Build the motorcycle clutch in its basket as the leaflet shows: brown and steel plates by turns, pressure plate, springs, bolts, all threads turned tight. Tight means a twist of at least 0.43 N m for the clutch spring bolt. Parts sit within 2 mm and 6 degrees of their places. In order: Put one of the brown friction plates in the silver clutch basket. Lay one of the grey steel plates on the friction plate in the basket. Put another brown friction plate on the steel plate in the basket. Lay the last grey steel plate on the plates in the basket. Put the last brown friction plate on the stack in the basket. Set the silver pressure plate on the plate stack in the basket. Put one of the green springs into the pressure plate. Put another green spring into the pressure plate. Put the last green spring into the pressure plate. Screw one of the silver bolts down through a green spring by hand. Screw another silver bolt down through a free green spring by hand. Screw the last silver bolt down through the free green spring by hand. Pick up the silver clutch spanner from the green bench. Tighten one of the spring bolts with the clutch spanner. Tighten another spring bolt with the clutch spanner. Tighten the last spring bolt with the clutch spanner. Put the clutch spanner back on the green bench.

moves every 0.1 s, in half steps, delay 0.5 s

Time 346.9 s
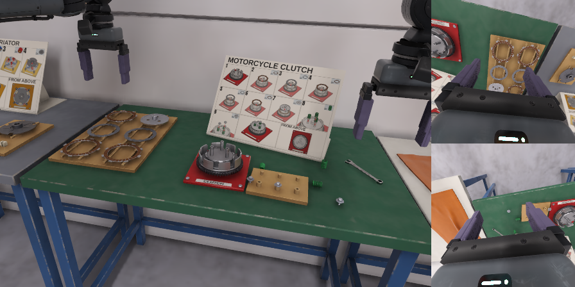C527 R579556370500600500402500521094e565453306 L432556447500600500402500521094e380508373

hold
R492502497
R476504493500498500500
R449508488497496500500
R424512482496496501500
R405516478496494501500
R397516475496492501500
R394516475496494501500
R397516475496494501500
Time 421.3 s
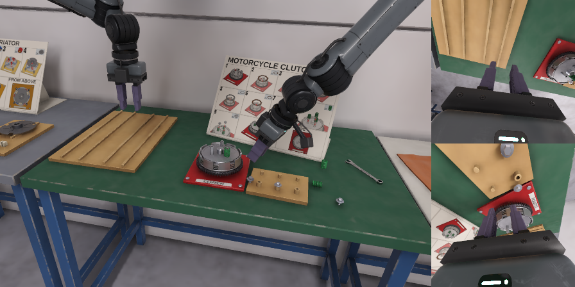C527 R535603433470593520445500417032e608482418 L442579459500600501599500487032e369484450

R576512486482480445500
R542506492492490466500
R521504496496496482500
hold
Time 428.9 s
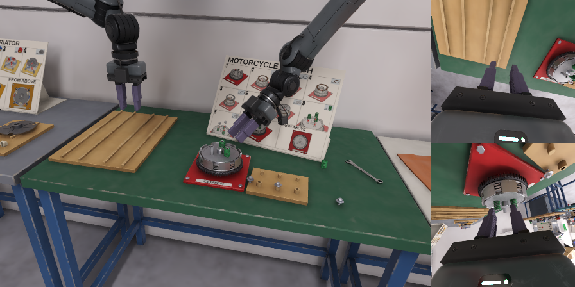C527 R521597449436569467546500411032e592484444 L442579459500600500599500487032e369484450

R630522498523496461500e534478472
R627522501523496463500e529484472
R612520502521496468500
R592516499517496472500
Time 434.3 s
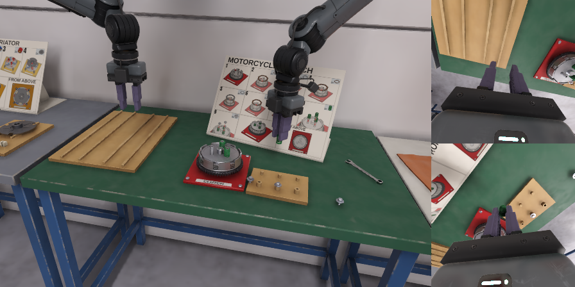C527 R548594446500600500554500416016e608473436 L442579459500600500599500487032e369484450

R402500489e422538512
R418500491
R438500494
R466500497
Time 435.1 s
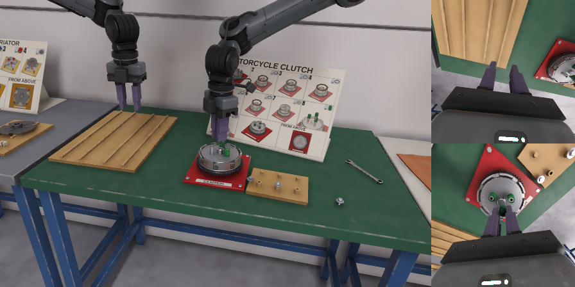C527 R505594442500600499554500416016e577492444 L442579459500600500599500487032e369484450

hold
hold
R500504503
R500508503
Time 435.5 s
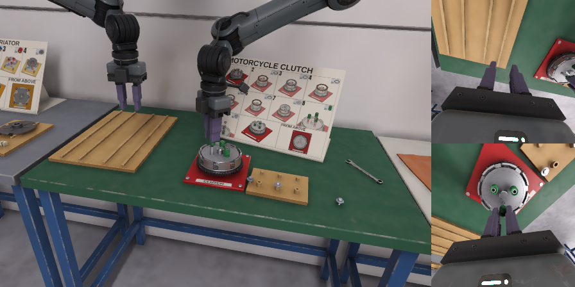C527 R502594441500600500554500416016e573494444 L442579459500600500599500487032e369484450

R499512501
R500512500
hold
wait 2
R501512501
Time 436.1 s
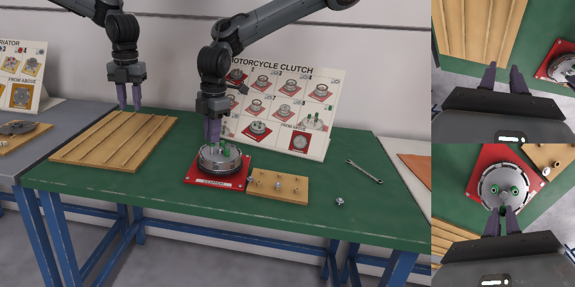C527 R502595442500600499554500416016e572494444 L442579459500600500599500487032e369484450

R501522501
R500524500
R500520500503500500512
R500512500
hold
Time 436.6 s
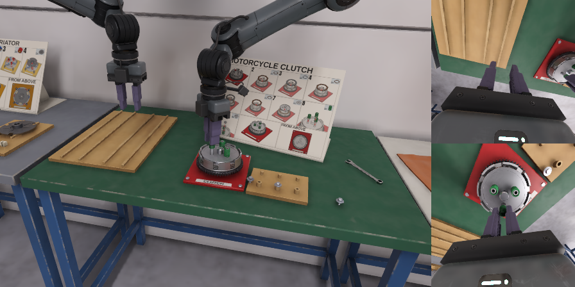C527 R502596441500600500554500416016e572494444 L442579459500600500599500487032e369484450

hold
hold
R500500500
hold
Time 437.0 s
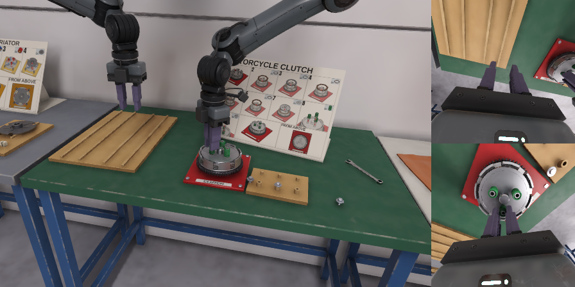C527 R502601442500600500554500416016e571495444 L442579459500600500599500487032e369484450

hold
R500488500
R500478500500498500503
R506480497500488500500
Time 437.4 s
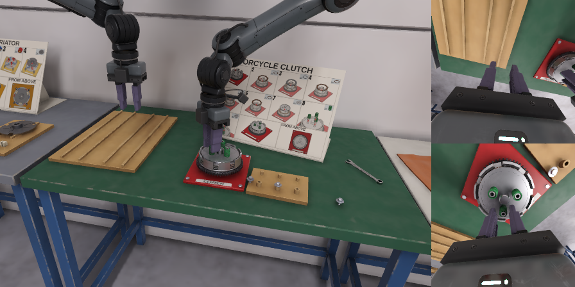C527 R502602442500600500554500416028e571495444 L442579459500600500599500487032e369484450

R513488493500474500500
R521496485500450500500
R531500478499430499500
R537500475500416500500e504466544
R540500472500408500500e514470531
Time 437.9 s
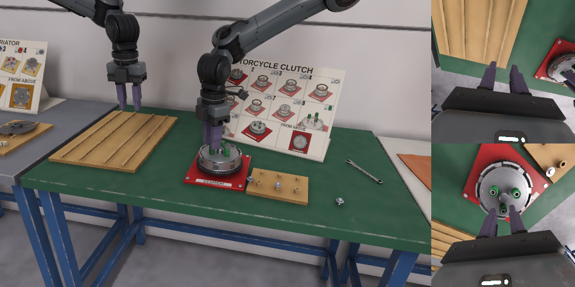C527 R502599441500600500555500417028e571494444 L442579459500600500599500487032e369484450

R544500471500406500500e530486499
R544500468499406499500e544496476
R541500471500404500500e550502465
R540502472500404500500e550502462
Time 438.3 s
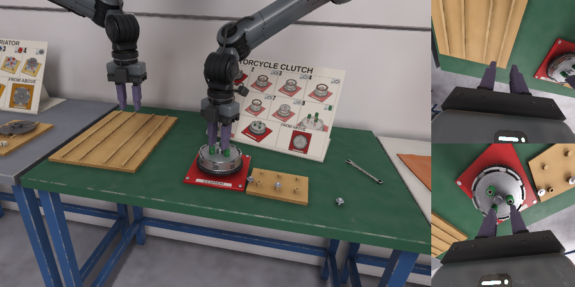C527 R506598438500600500580500441031e574490449 L442579459500600500599500487032e369484450

R541512471500406500500e544502459
R538524471499408501500e534504461
R536542476500420500500e521510465
R527550482500438500500e507516468
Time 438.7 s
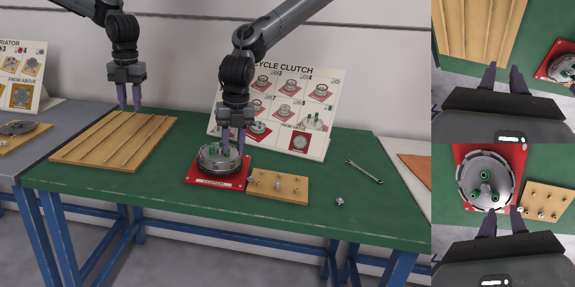C527 R517598431500600500599500517031e579486450 L442579459500600500599500487032e369484450

R514536489500462500500e503512477
R507516496501482501500e502506487
Re503502494
hold
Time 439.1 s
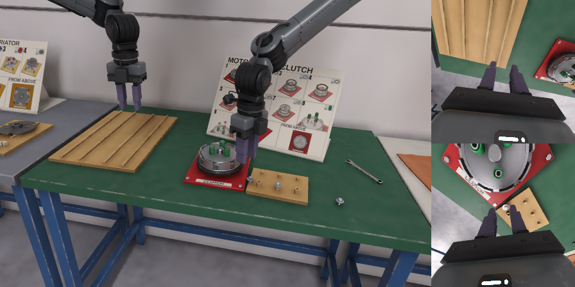C527 R526602425500600499564500577031e589487442 L442579459500600500599500487032e369484450

hold
R500500500
hold
hold
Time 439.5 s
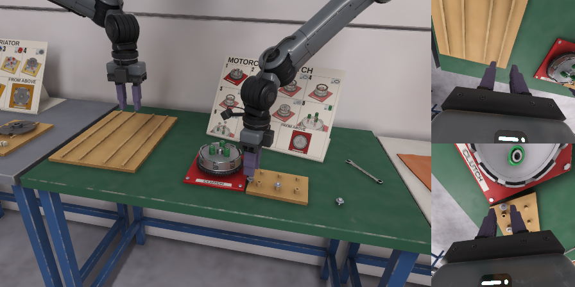C527 R529608423500600500543500590031e590490437 L442579459500600500599500487032e369484450

R499512501500500500483
R499522501
R500524500
R500522500e492512486
hold
R500504500
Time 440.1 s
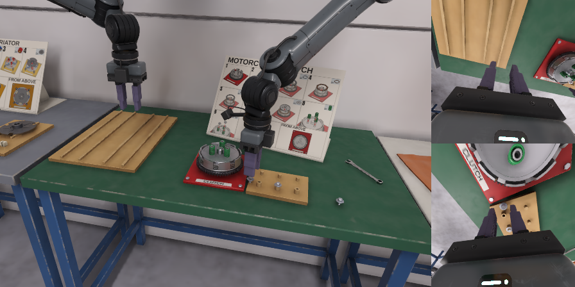C527 R529608423500600500543500590031e590490436 L442579459500600500599500487032e369484450

R501504501
R500508500e502506487
hold
R501502499
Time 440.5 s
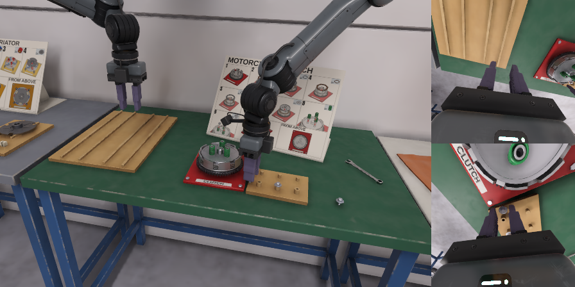C527 R529613423500600500543500590020e588492435 L442579459500600500599500487032e369484450

R501502499500500500486
hold
hold
hold
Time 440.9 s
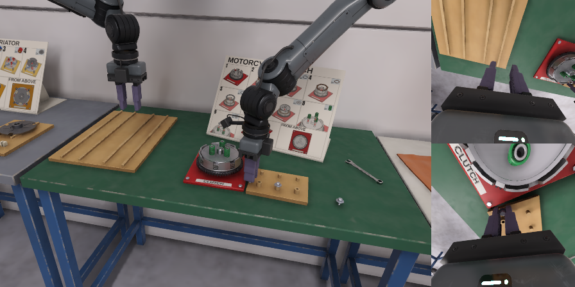C527 R528614423500600500543500590014e588493433 L442579459500600500599500487032e369484450

hold
hold
hold
hold
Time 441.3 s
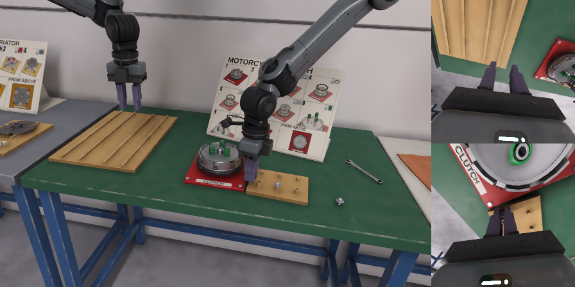C527 R528614423500600500543500590009e588493433 L442579459500600500599500487032e369484450

R501490501
R500474503499502499500
R494448508500506500500
R481428518500514500500
R460424539500532500500
R442432558500546500500
R439456560499548499500
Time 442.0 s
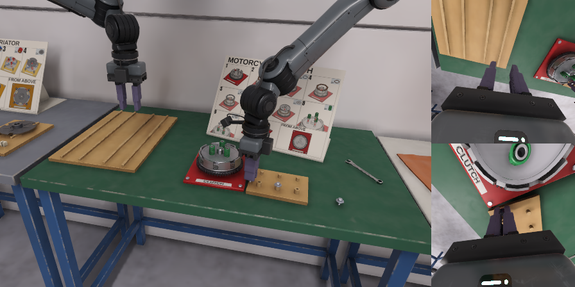C527 R528614423500600500543500590009e589492433 L442579459500600500599500487032e369484450

R449478553499542499500
R466492534500526500500
R484498515500512500500
R496500504
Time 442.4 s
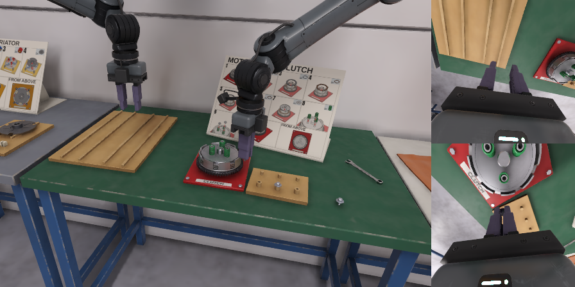C527 R522598429500600500558500581009e593490433 L442579459500600500599500487032e369484450

hold
hold
R500500500
hold
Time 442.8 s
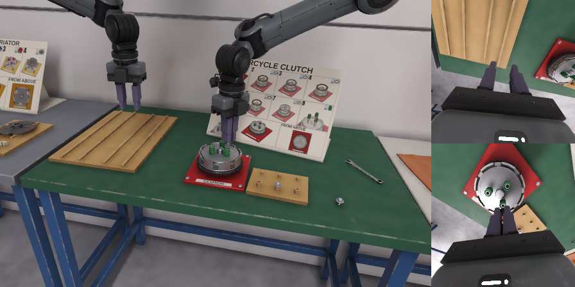C527 R513593439500600500577500564009e586494432 L442579459500600500599500487032e369484450

hold
R500506500
R500512500
R499512501
R500510500
R500510500
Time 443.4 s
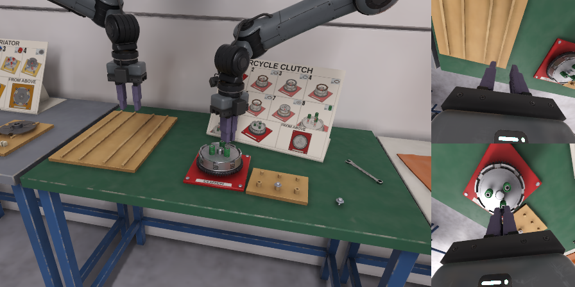C527 R513593439500600499578500563009e585495432 L442579459500600500599500487032e369484450

R500512500
R500512500
R500512500
R500508500
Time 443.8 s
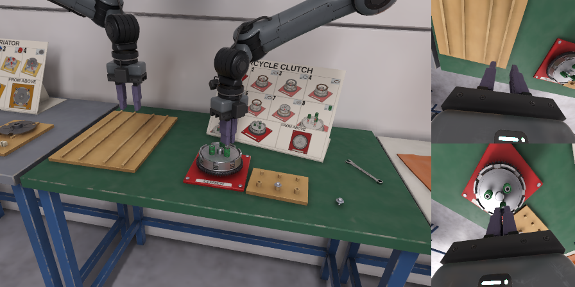C527 R513595439500600499578500563009e585495432 L442579459500600500599500487032e369484450

hold
hold
R500502500500538500500
R500502500500576500500
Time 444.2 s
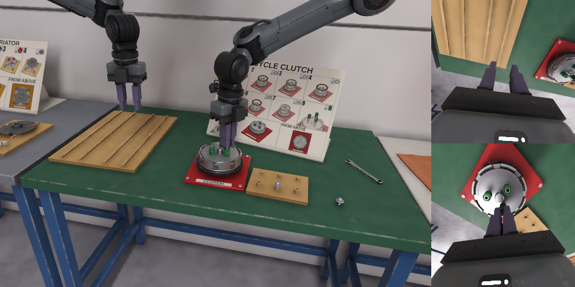C527 R513598439500600499578500563009e584495432 L442579459500600500599500487032e369484450

R499502501500598500500
R499502501500610500500
R499502501500616500500e495522418
R499502501500616500500
R499502501500616500500
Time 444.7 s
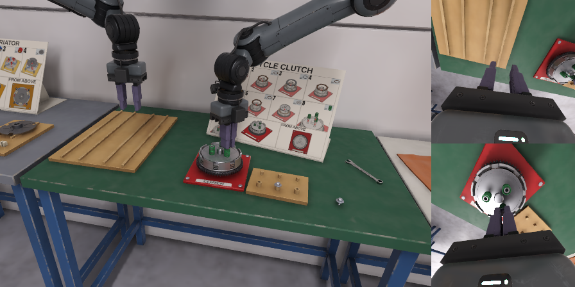C527 R513598439500600499584500554009e584496430 L442579459500600500599500487032e369484450

R497502500500616500500
R497502500500616500500
R497502500500616500500
R499502501500616500500
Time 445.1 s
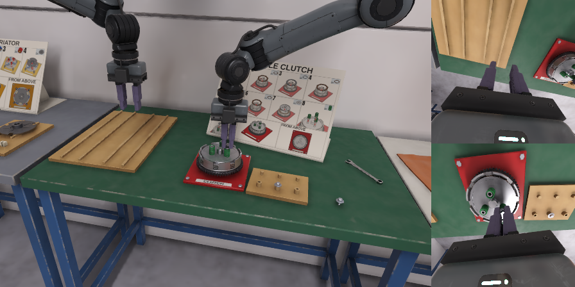C527 R513598439500600500597500477009e584501415 L442579459500600500599500487032e369484450

R499502501500618500500
R497502503500616500500
R497502503500616500500
R497502503501616501500 L499500501
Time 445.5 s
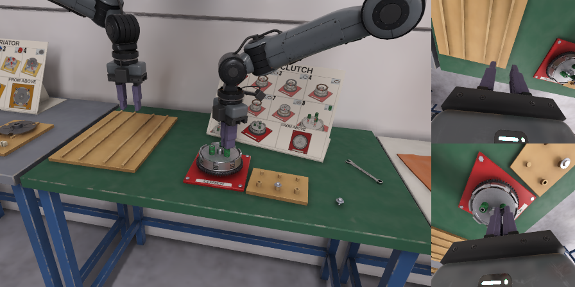C527 R513598439500600500554500416009e581504398 L442579459500600500599500487032e369484450

R497502503501616501500
R497502503501618501500
R497502503501618501500
R499502504501616501500
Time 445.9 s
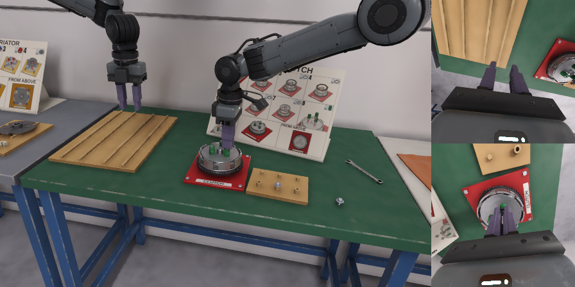C527 R513598439500600500460500409009e573505385 L442579459500600500599500487032e369484450

R499502504501616501500
R500502503501616501500
R500502503501616501500
R500502503501616501500
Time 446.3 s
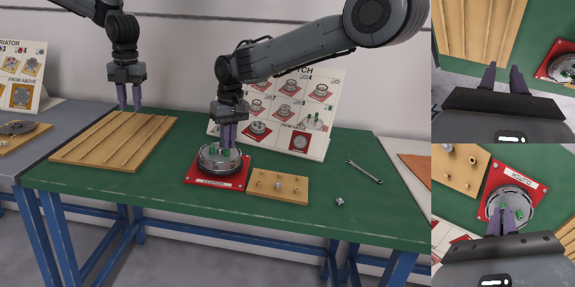C527 R513598439501600500404501473009e563505374 L442579459500600500599500487032e369484450

R500502503500616500500
R500502503500616500500e400480498
R501502501501616501500e435484499
R500502500500618500500e472492500
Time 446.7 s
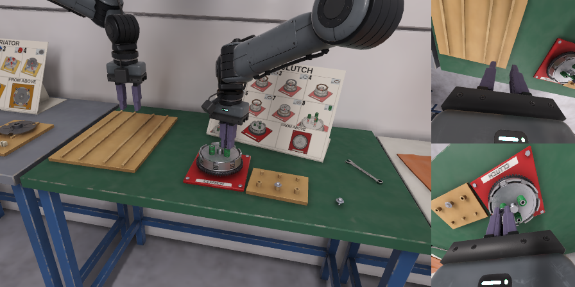C527 R513598439500600500418500557009e548505368 L442579459500600500599500487032e369484450

R500502500500616500500e489498500
R500502500500616500500e500500500
R500502500500616500500e507502499
R500502500500616500500e499500499
